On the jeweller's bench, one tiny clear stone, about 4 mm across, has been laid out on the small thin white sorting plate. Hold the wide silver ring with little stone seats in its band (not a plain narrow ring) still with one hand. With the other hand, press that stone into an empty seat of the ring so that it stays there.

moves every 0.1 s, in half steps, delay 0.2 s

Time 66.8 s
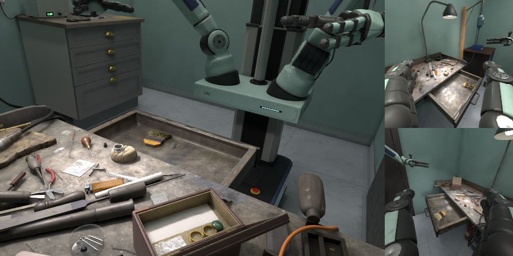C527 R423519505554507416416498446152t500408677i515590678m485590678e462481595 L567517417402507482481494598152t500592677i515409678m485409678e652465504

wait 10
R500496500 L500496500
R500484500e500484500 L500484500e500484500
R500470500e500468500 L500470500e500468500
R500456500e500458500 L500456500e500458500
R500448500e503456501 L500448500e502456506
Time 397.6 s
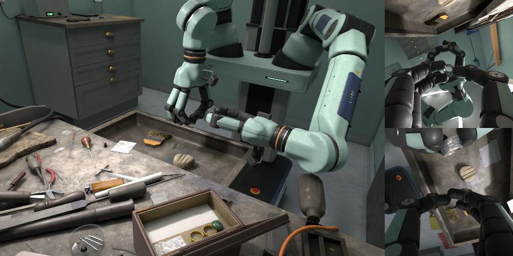C527 R502586431501600496421498439002t500493658i515506659m485529669e528472507 L518575415421501561442469425010t500519659i515485660m485488660e605523439

R479470495486512497500m500504501e486470520 L522494490
R476472494486512497500m500504501 L521494492
R478474491486514497500m500504501 L521494492
R481478490486514497500m500504501 L520494490
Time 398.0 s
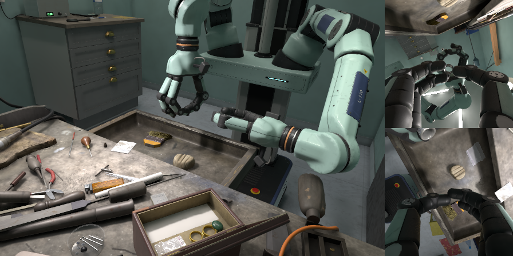C527 R498579430502599486416495446004t500492658i515506659m485533670e525466511 L523574413421501561442469425010t500519659i515485660m485488660e608523438

R484484487487512499500m500504501 L518494491
R487490481487512499500m500504501 L515496494
R488492479486514497500m500505501 L509498496
R488494479486514497500
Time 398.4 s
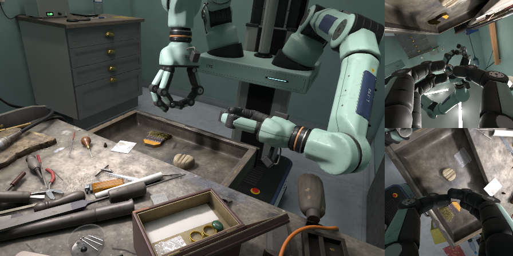C527 R494575427502597476411491455007t500492658i515506659m485538671e523463514 L527572411421501561442469425010t500519659i515485660m485488660e610523438

R488494479484512497500m500504500
R488496479484512497500m500503500
R488496479486512497500m500502501
R490496478487512499500
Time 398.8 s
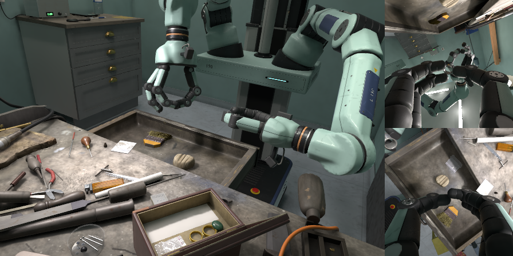C527 R491574421501594465406489467009t500492658i515506659m485543672e520462515 L527572411421501561442469425010t500519659i515485660m485488660e610523438

R490494478487514499500m500501501
R490494478484514497500m500501501
R488498479484512497500m500502501
R488502479486512497500
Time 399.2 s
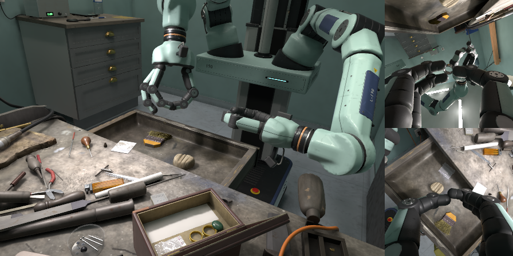C527 R489573416499590456403488477010t500492658i515506659m485544673e519462515 L527572411421501561442469425010t500519659i515485660m485488660e610523438

R491506476486514497500
R494510472484514497500m500502500
R494516472484512497500m500502500
R492518473484512497500
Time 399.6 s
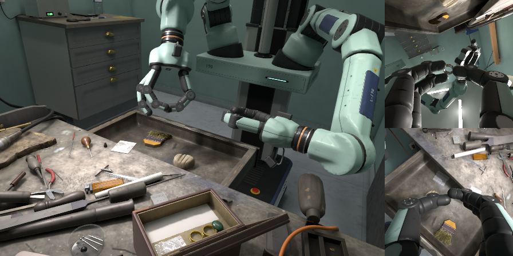C527 R486574411496585447401488488011t500492658i515506659m485546673e516463515 L527572411421501561442469425010t500519659i515485660m485488660e610523438

R492518473486512497500m500501501
R494518472486512497500
R493520470485512499500
R494522472485514499500m500501500
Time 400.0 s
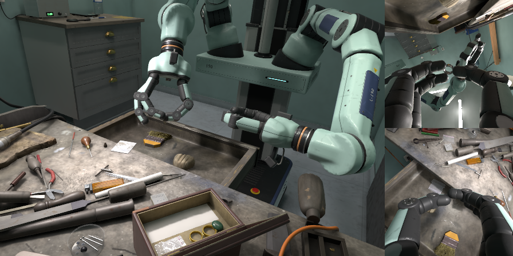C527 R485578405493579439401490498012t500492658i515506659m485548674e510467513 L527572411421501561442469425010t500519659i515485660m485488660e610523438

R494522472484512497500m500501500
R492524473486512497500
R489524476489510498500m500501501
R494520483491506499500
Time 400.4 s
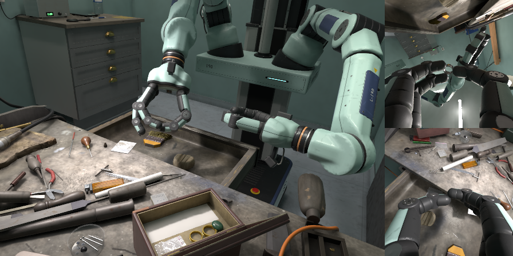C527 R483583398488572432401491508012t500492658i515506659m485548674e501473511 L527572411421501561442469425010t500519659i515485660m485488660e610523438

R495510491493504498500
Rm500501500
Rm500501500
R500500500
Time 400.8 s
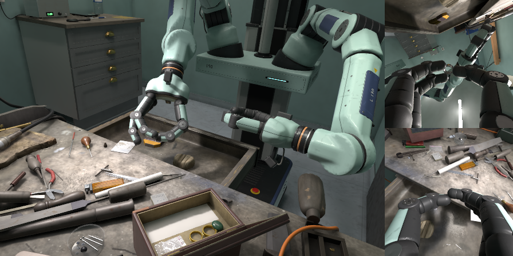C527 R482585396486570430401493512013t500492658i515506659m485549675e495477511 L527572411421501561442469425010t500519659i515485660m485488660e610523438

hold
hold
R502500499
R502502499
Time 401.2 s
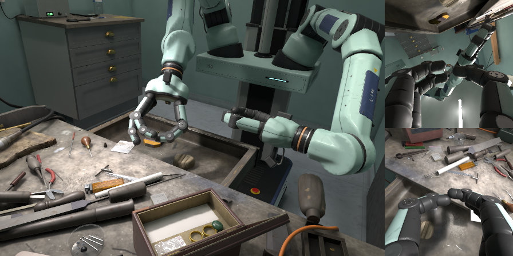C527 R482585396486569429401493512013t500492658i515506659m485550675e495477511 L527572411421501561442469425010t500519659i515485660m485488660e610523438

R500504500
R500506500
R500506500
R500506500
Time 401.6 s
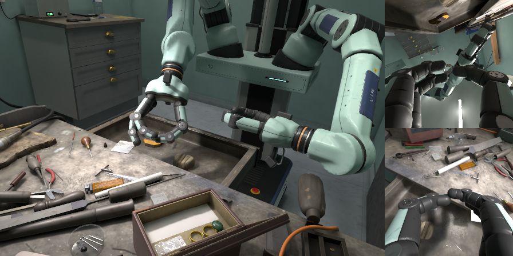C527 R482586396486569429401493512013t500492658i515506659m485550675e494478511 L527572411421501561442469425010t500519659i515485660m485488660e610523438

R500506500
R500506500
R500506500
R500506500
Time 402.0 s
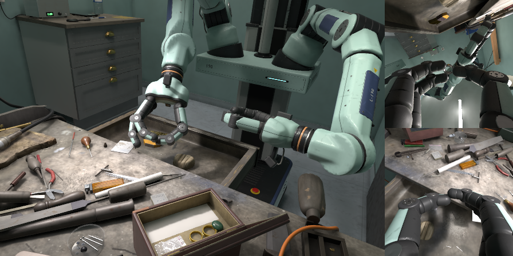C527 R482588396486569429401493512013t500492658i515506659m485550675e494479510 L527572411421501561442469425010t500519659i515485660m485488660e610523438

R500506500
R500504500
R500504500
hold
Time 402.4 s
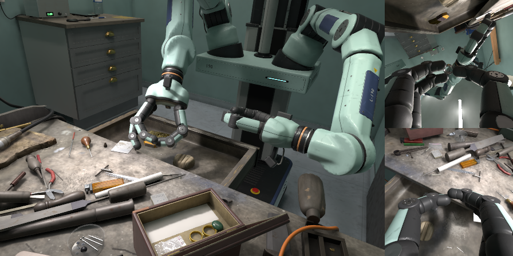C527 R482589396486569429401493512013t500492658i515506659m485550675e493480510 L527572411421501561442469425010t500519659i515485660m485488660e610523438

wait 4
Lt500497499i500506496
hold
hold
hold
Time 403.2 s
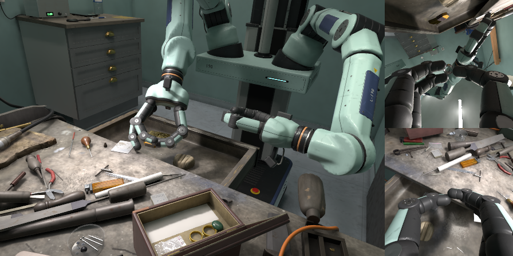C527 R482589396486569429401493512013t500492658i515506659m485550675e493480510 L527572411421501561442469425010t500519659i515485660m485488660e610523438

hold
hold
hold
hold
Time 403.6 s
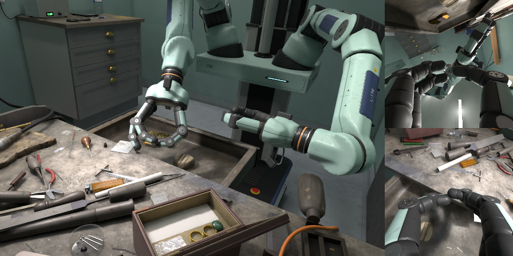C527 R482589396486569429401493512013t500492658i515506659m485550675e493480510 L527572411421501561442469425010t500519659i515485660m485488660e610523438

hold
hold
hold
hold
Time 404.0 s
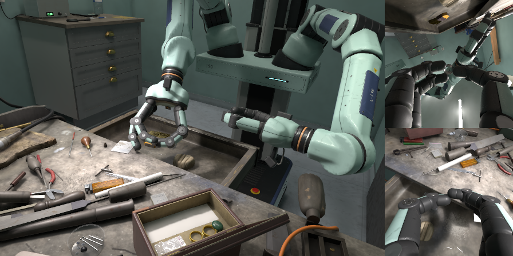C527 R482589396486569429401493512013t500492658i515506659m485550675e493480510 L527572411421501561442469425010t500519659i515485660m485488660e610523438

hold
hold
hold
hold
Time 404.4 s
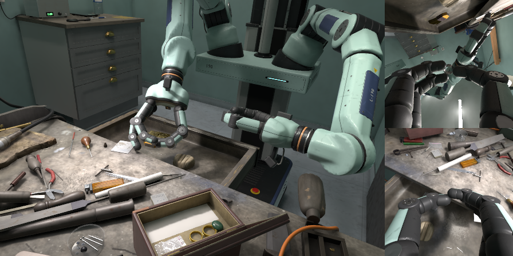C527 R482589396486569429401493512013t500492658i515506659m485550675e493480510 L527572411421501561442469425010t500519659i515485660m485488660e610523438

hold
hold
hold
hold
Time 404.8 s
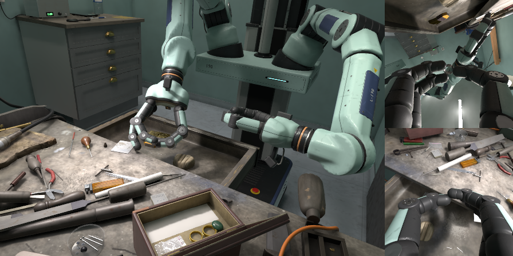C527 R482589396486569429401493512013t500492658i515506659m485550675e493480510 L527572411421501561442469425010t500519659i515485660m485488660e610523438

hold
hold
hold
hold
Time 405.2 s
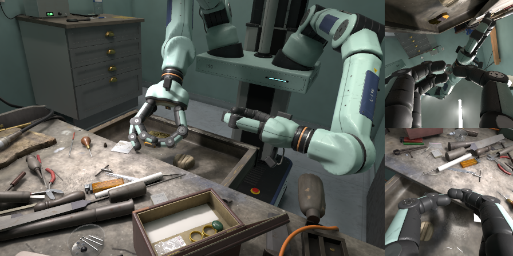C527 R482589396486569429401493512013t500492658i515506659m485550675e493480510 L527572411421501561442469425010t500519659i515485660m485488660e610523438

hold
hold
hold
Li500505497
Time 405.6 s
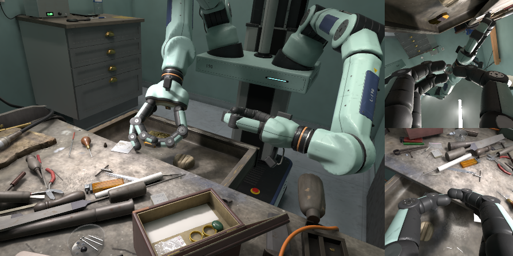C527 R482589396486569429401493512013t500492658i515506659m485550675e493480510 L527572411421501561442469425010t500519659i515485660m485488660e610523438

hold
hold
hold
hold
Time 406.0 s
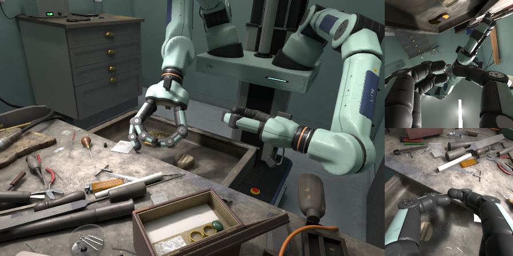C527 R482589396486569429401493512013t500492658i515506659m485550675e493480510 L527572411421501561442469425010t500519659i515485660m485488660e610523438

hold
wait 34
Lt500496498i500504498
hold
hold
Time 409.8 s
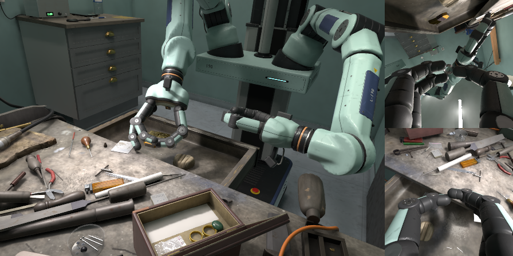C527 R482589396486569429401493512013t500492658i515506659m485550675e493480510 L527572411421501561442469425010t500519659i515485660m485488660e610523438

hold
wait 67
Rm500505500
Rm500501500
Rm500500501
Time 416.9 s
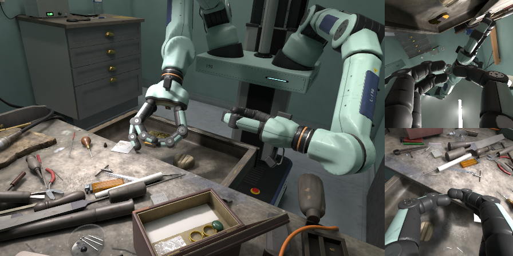C527 R482589396486569429401493512013t500492658i515506659m485551675e493480510 L527572411421501561442469425010t500519659i515485660m485488660e610523438

Rm500499501
hold
Rm500501500
Rm500501500
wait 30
Rm500502501
hold
Rm500502501
Rm500502501
Rm500503501
hold
Rm500503501
Rm500503501
Rm500503501
Rm500503500
Rm500503500
